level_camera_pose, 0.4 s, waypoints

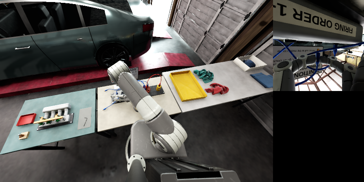R -146 813 517, -61 28 74, -77 1 -63, 7, tips 0 -18 157, 30 126 156, 0 12 158, -30 125 156. Base. Camera 1653, 0 84 54, 100 0 0
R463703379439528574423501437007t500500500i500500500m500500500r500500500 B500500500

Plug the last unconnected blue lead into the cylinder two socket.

R464703379437528573424501434000t500513492m500481488
